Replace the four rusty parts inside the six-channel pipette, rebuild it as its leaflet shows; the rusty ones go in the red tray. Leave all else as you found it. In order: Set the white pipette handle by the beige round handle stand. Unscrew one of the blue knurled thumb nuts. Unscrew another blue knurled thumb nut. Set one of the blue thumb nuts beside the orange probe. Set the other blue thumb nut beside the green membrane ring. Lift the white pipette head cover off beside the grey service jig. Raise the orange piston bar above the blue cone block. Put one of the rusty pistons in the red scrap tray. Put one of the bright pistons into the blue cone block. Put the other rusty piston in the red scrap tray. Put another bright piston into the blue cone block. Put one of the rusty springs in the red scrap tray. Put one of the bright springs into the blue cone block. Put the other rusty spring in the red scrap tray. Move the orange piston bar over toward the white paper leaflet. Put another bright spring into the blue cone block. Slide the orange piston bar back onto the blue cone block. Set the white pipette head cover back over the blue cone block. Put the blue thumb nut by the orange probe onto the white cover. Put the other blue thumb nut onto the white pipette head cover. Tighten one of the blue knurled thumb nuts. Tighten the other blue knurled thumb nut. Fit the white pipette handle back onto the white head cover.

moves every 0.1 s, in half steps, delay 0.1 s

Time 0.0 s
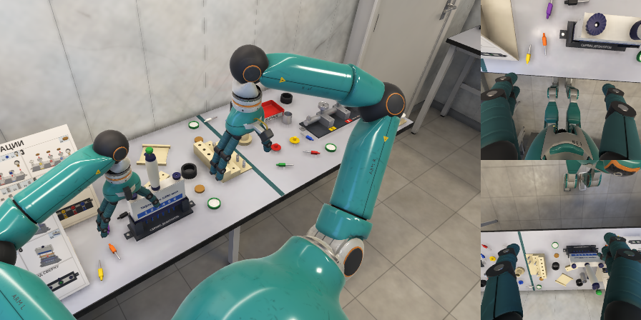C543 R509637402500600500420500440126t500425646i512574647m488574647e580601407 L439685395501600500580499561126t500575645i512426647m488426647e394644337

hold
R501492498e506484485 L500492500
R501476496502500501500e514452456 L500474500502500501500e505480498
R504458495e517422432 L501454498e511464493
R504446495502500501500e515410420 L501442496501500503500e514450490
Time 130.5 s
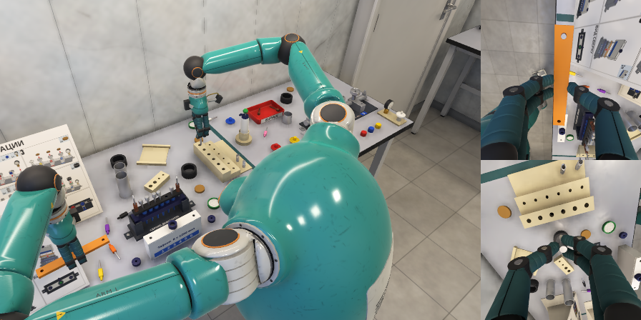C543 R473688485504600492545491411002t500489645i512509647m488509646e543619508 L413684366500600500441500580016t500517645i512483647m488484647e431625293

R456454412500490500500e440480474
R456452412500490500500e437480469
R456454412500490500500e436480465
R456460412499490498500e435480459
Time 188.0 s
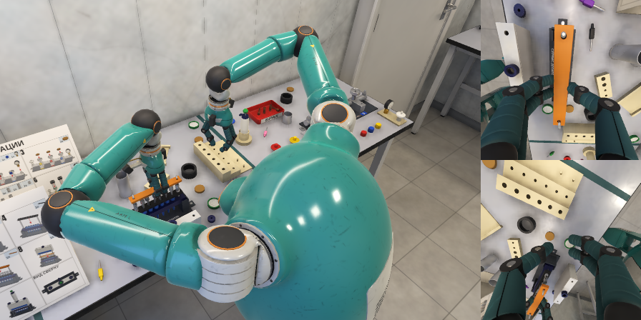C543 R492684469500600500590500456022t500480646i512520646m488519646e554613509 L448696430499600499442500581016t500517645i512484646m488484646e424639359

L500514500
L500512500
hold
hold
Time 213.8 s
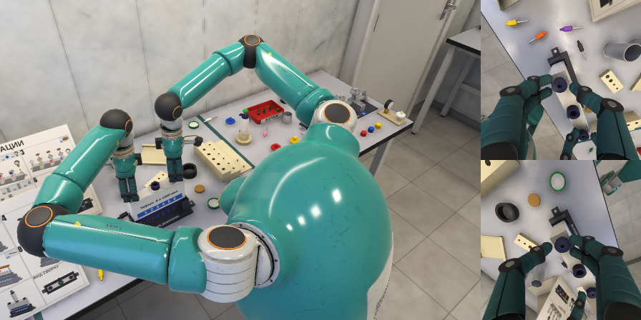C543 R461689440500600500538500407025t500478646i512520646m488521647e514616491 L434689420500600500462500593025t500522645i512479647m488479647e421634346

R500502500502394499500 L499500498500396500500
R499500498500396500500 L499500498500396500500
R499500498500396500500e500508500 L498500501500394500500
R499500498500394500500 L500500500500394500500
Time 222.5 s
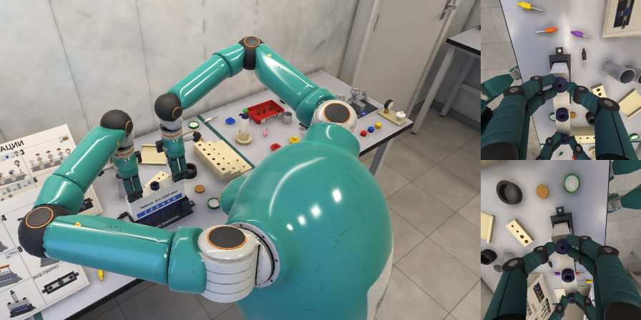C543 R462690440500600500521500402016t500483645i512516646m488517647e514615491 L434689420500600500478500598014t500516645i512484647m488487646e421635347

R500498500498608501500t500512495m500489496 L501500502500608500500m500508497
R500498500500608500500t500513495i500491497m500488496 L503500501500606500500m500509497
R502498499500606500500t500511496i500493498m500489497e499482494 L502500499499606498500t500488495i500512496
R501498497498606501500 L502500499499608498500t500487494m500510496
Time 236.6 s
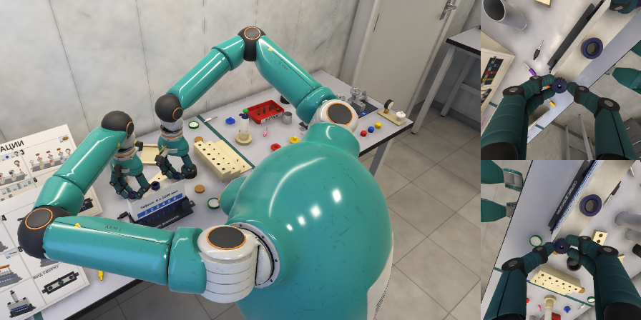C543 R462689439500600500402500521018t500481645i512516646m488517646e514608488 L435689420500600500598500479019t500519646i512482647m488482647e421635346

R499502503500398500500i500503500 L501500502501398502500m500498499
R499500503500396500500m500501500 L498500501501396502500
R501500502500394500500e501512506 L496500502500394500500i500499500m500499500
R499500503500394500500i500501500 L498500501500394500500i500499499
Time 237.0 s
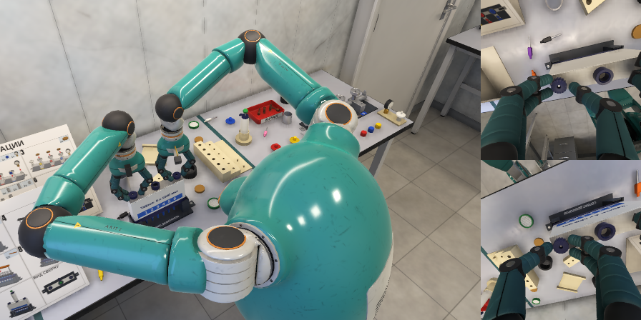C543 R462690440500600500421500439024t500479645i512519646m488520646e514611490 L434690420500600500579500561024t500521646i512479647m488480646e421635347

R498500501502394499500t500499500 L500500500501394502500t500501500
R498500501502394499500i500502500e499512503 L498498501501394502500
R500500500500394500500m500501500 L498500501501394502500
R499500498500396500500 L498500501500394500500
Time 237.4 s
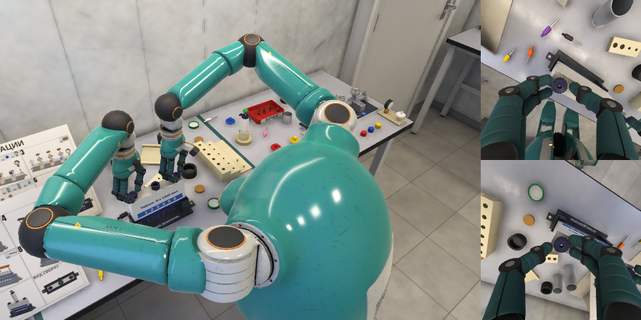C543 R461689440500600500489500401025t500478646i512521646m488521646e514614491 L434689421500600500511500599026t500522646i512479646m488479647e421635347

R498502501500396500500e499510503 L498502501500396500500
R498500501500394500500 L497500499501396502500
R499500498500394500500 L499498498501394502500
R499500498500394500500e498510501 L499500498501394502500e499492498
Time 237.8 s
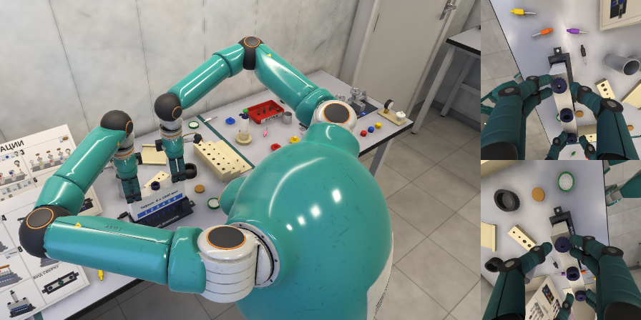C543 R461690440500600500555500417026t500478646i512521646m488521647e514617492 L434690420500600500445500583026t500522646i512478646m488479647e421636347

R497500499501394502500 L499500498500394500500
R499500498503394501500 L499500498500394500500
R501500497502394499500e498508501 L499500498500394500500
R499500498500396500500 L499500498501396502500i500501500
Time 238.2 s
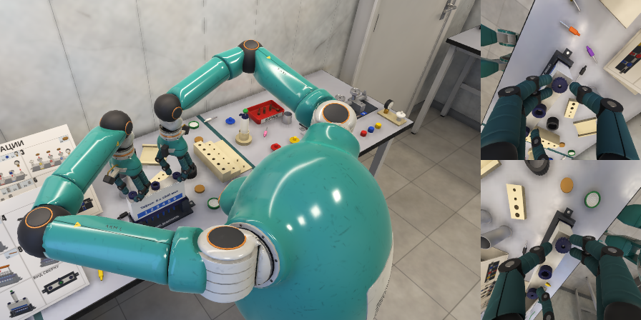C543 R461690439500600500598500482026t500478646i512521646m488521647e513619492 L434690420500600500402500518026t500522646i512478646m488479647e421635346

R499500498500396500500 L501500497501396502500
R502500499500402500500e498506501 L501500497500402500500
R502500499500438500500 L499500498500438500500
R500500500500478500500
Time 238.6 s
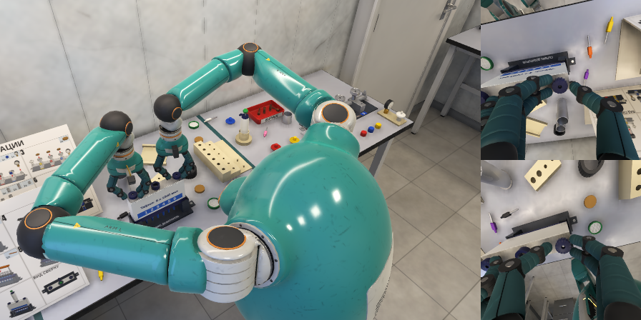C543 R461690439500600500585500552026t500478646i512521646m488521647e513621492 L434689420500600500415500448025t500522646i512479646m488479647e420635346

hold
L501500502500500500500
hold
L500500500
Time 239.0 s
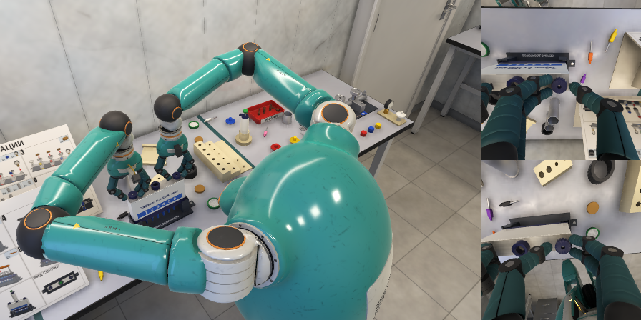C543 R461690439500600500583500556026t500478646i512521646m488521647e513621492 L434689420500600500417500445025t500522646i512479646m488479647e420635346

Rt500504500i500497500m500496500 Lt500495500i500504500m500504500
Rt500505500i500496500m500495500 Lm500505500
Rt500505500i500496500m500495500 Lt500495500i500505500m500505500
R500500500500502500500t500505500i500496500m500501500 Lt500499500i500505500m500505500
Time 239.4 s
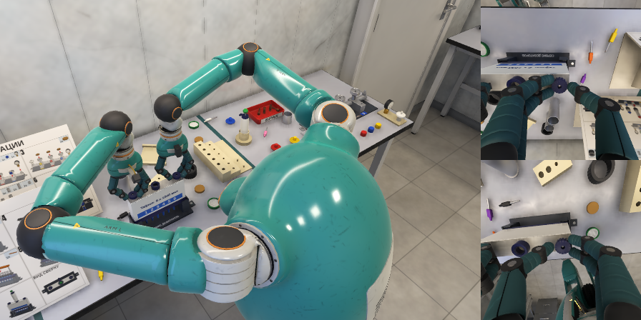C543 R461690439500600500583500555018t500483646i512518646m488519647e513621492 L434689420500600500417500445018t500518646i512483647m488483647e420635346

R500500500500504500500t500505500i500496500m500501500 L500500500500504500500t500498499i500501500m500501500
R500500500500510500500t500500499i500496501 L500500500500512500500t500492497i500504498m500505498
R500500500500524500500t500505498i500496499m500494499 L500500500500524500500t500486494i500508496m500509496
R500500500500558500500t500510496i500493497m500490497 L500500500500556500500t500483493i500512495m500512495
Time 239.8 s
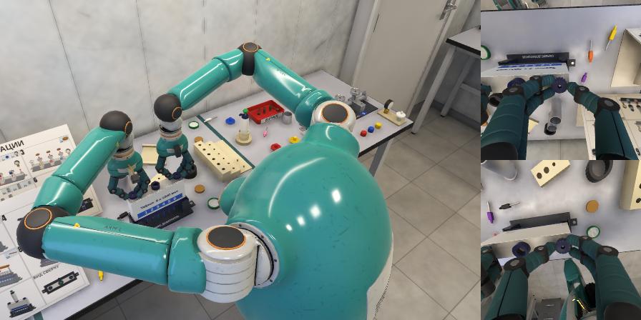C543 R461690439500600500591500542016t500484645i512516647m488518647e513621492 L434690420500600500409500458016t500517645i512483646m488484646e420635346

R498500501500590500500t500508497i500496497m500493498e501490497 L501500502500590500500
R498500501500604500500t500508497i500495498m500493498 L499500503499604498500i500512496
R500500500500606500500t500509496i500493497m500492497 L499500503499606498500t500490496i500509497m500507498
R501500502500606500500t500510496i500492497m500491497e502488499 L501500502499606498500
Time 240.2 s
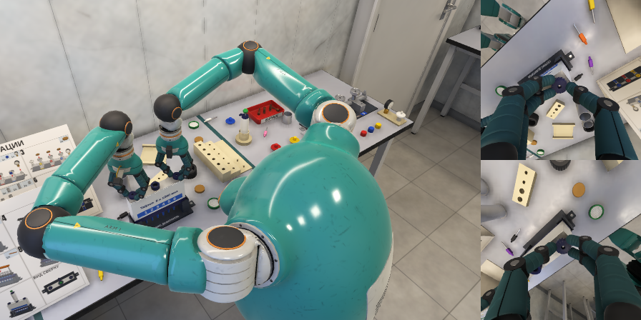C543 R461690439500600500597500476014t500485645i512516646m488518647e513619492 L434690420500600500403500524015t500516645i512483646m488485646e421635346

R501500502500606500500t500511496i500491497 L503500501500606500500
R501498502500608500500m500490497 L503500501500606500500
R500498500498608501500t500512495i500490496e504486498 L503500501500608500500
R500500500499606503500t500513494i500489496m500488496 L503500501499608498500
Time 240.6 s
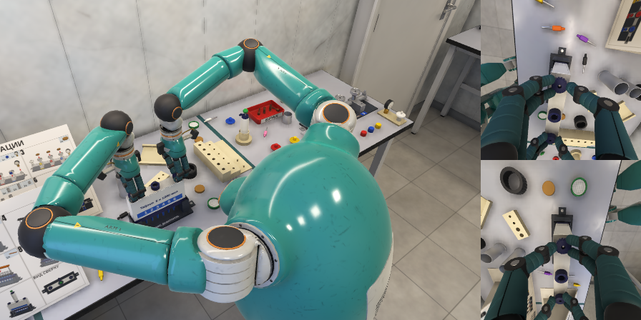C543 R461690440500600500549500413014t500486645i512516646m488517646e514616492 L434690420500600500450500587015t500517645i512483646m488485646e421635347

R500500500500606500500t500514494i500488496 L503500501499608498500
R500500500500606500500e500486496 L503500501499606498500t500488496i500510497m500509497
R499498498500608500500i500489496 L503500501500606500500t500486494i500512496m500510496
R499498498500608500500 L503500501500608500500t500485494m500511496
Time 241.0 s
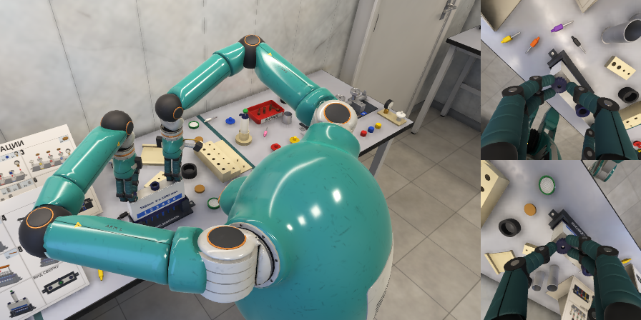C543 R462690440500600500472500404013t500486645i512515646m488517646e514614491 L434690420500600500528500596015t500516645i512483646m488485646e421635347

R499500498498608501500e500484496 L502500499499608498500i500513495
R499500498498606501500 L502500499499606498500
R499498498500606500500 L502500499499606498500i500514495
R499498498500608500500e498482492 L502500499499608498500
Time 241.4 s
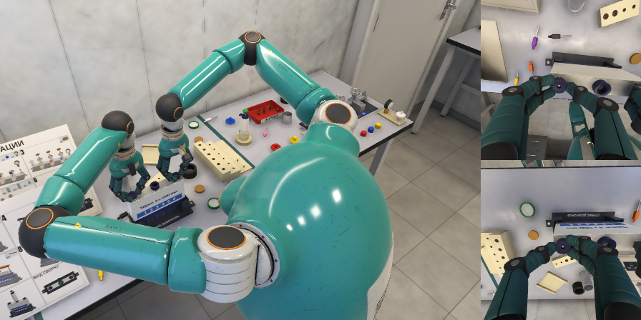C543 R462690440500600500407500464013t500485645i512515646m488517646e514611490 L434690420500600499593500537015t500515645i512483646m488484646e421636347

R499500498500608500500 L502500499499608498500e499492498
R499500498500608500500 L502500499501608497500
R499498498500600500500 L502500499501598497500
R497500499501562502500 L502500499500562500500
